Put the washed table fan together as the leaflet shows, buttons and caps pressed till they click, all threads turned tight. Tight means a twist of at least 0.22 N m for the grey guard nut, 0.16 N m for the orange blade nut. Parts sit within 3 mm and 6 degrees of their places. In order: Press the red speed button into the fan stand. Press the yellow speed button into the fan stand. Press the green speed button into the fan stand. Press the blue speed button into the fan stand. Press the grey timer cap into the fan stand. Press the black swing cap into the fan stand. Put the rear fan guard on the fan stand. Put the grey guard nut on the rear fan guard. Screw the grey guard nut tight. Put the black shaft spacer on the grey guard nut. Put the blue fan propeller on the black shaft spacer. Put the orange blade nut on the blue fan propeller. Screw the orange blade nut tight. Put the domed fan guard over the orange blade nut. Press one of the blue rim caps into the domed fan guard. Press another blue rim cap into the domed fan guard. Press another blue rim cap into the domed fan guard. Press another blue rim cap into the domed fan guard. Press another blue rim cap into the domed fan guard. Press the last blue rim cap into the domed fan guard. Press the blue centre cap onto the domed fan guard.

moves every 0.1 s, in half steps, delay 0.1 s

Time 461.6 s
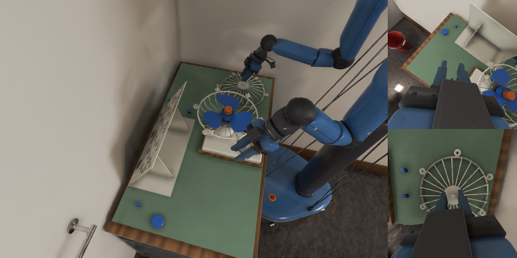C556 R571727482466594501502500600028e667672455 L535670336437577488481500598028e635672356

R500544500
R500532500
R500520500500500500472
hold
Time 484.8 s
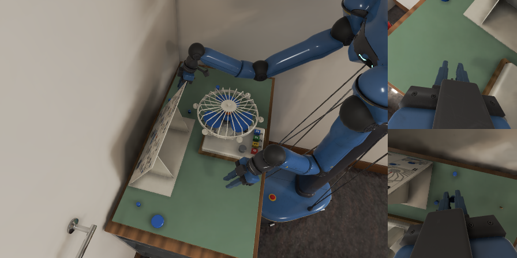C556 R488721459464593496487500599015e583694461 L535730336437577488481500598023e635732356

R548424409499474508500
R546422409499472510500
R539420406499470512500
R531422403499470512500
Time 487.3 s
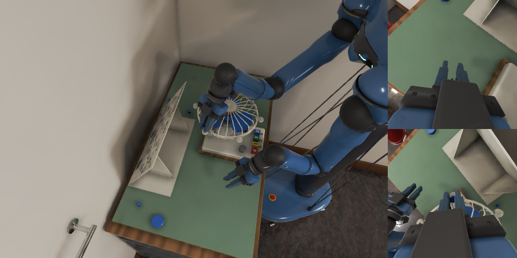C556 R512689375473593474431500572015e585682420 L535730336437577488481500598023e635732356

R500510500
R500510500
R500510500
R500510500
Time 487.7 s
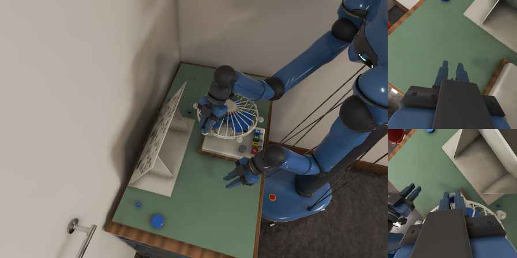C556 R512692375473593474431500572015e586684421 L535730336437577488481500598023e635732356

R502510500
R500512500
R500514500
R500518500
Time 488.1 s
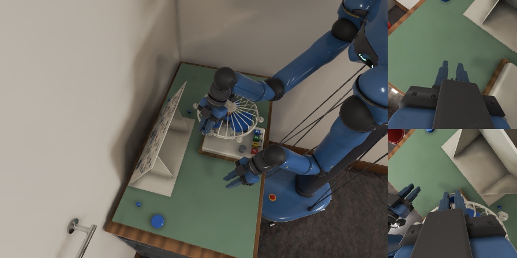C556 R512693375472592474431500572015e587685421 L535730336437577488481500598023e635732356

R500518500
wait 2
R500510500
R500502500502500498510
R500500500502500500508
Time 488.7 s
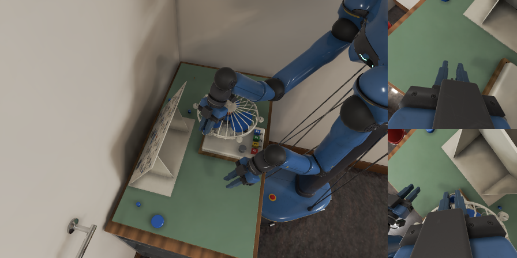C556 R512693375472592474431500572015e587685421 L535730336437577488481500598023e635732356

R500500500500500500500
hold
hold
hold
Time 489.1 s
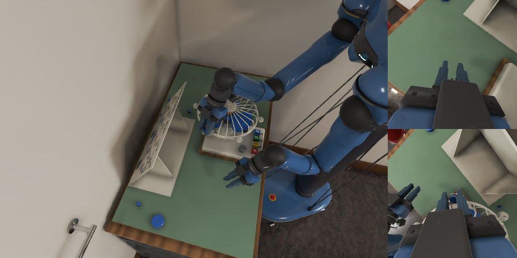C556 R512693375473593474431500572023e587685421 L535730336437577488481500598023e635732356

R500494500
R500474502
R499450506498502502505
R489440529495510509500
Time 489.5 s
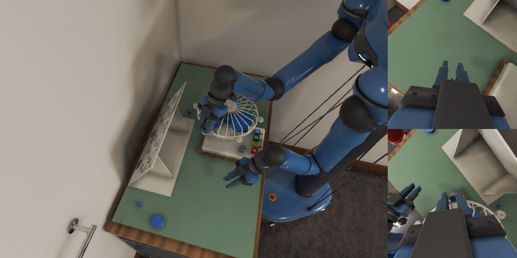C556 R512688376472592474431500572023e585682420 L535730336437577488481500598023e635732356

R477444558491518513500
R470462589489524515500
R466482610491526515500
R469500619493524513500
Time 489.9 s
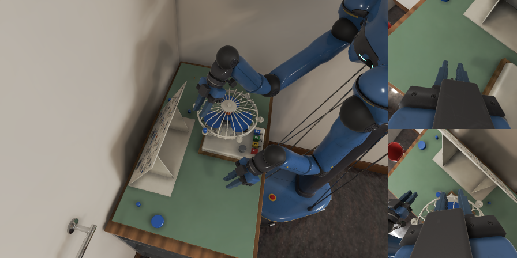C556 R507679390459587473442498582028e583684426 L535730336437577488481500598023e635732356

R477514621493522511500
R489534614493522509500
R498552609495522507500
R499570599497520506500
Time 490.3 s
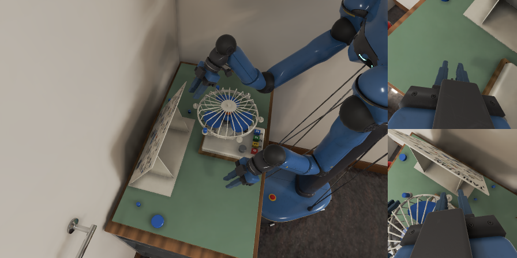C556 R503686419448582477459499591028e587697443 L535730336437577488481500598023e635732356

R495582591498518504500
R480588582498516502500
R461586574498512502500
R444584568498508504500
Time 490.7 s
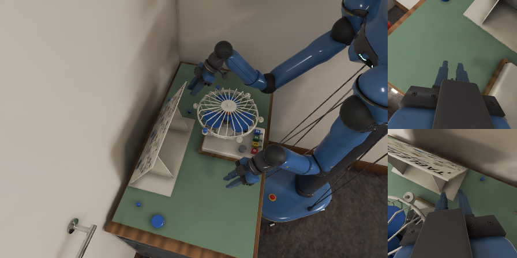C556 R498705438443580482470500595028e595707453 L535730336437577488481500598023e635732356

R434580565498506504500
R428576563498506504500
R424572562499504506500
R425568561499504506500
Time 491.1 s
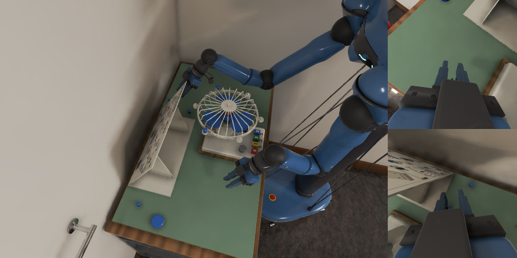C556 R482723452440578483474501597028e592705460 L535730336437577488481500598023e635732356

R433564561501504506500
R450550549501502506500
R469534533501500506500
R486514517
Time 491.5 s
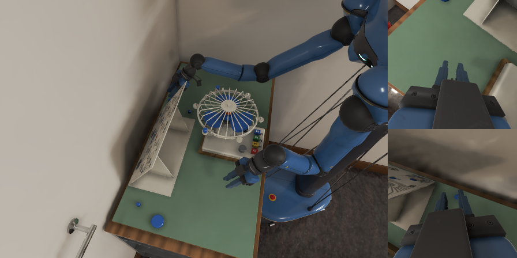C556 R471734463437576484476500597028e588699465 L535730336437577488481500598023e635732356

R496502504
hold
hold
hold
hold
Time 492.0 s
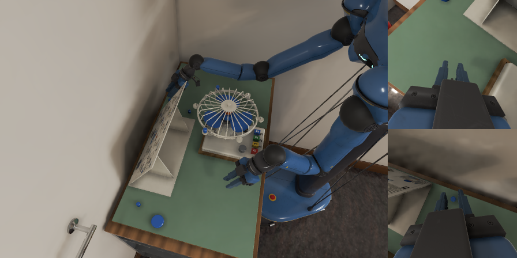C556 R471735464436575484476500597028e587699465 L535730336437577488481500598023e635732356

R500498498
hold
R500500498
hold
hold
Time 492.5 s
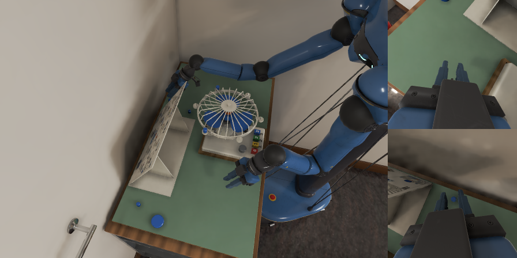C556 R471735463436576484476500597028e587699465 L535730336437577488481500598023e635732356

hold
R502514498
R502530496
R502542498
R500544500
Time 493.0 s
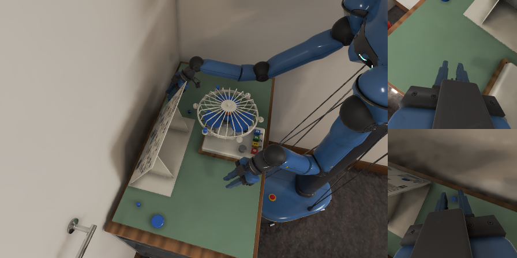C556 R471738463436576484476500597028e588699465 L535730336437577488481500598023e635732356

R500534500
R500518500500500500472
R502508500
hold
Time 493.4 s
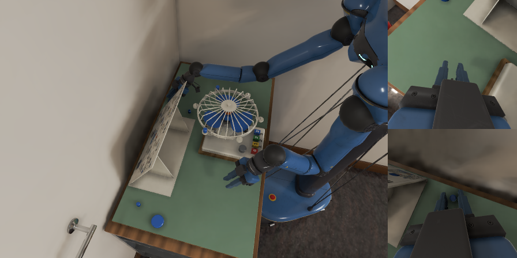C556 R471746463436576484476500597028e588699465 L535730336437577488481500598023e635732356

hold
hold
hold
hold
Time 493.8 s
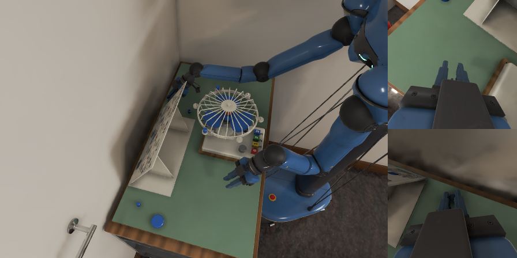C556 R471746463436576484476500597015e588700465 L535730336437577488481500598023e635732356

hold
R500482500
R500466500
R500462500
R500468500
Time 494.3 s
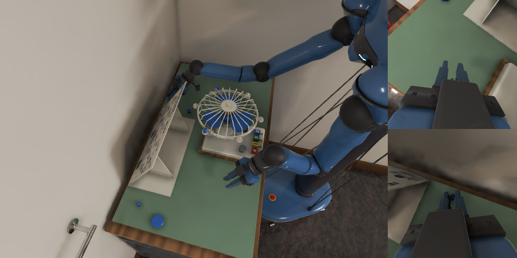C556 R471740463436576484476500597015e588700465 L535730336437577488481500598023e635732356

R500480500
hold
hold
hold
R500496500 L500496500
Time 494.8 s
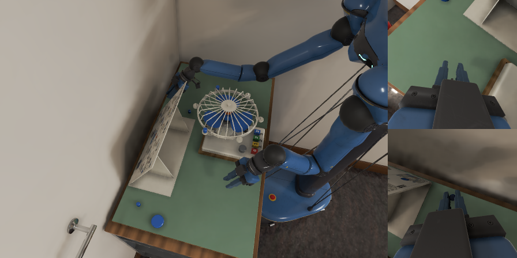C556 R471738463436576484476500597015e588699465 L535730336437577488481500598023e635732356

R500486500e500488500 L500486500e500488500
R500470500e500472500 L500470500e502470500
R502458500e500460500 L500458500e500460500
R502450500e500458500 L502450500e494458499
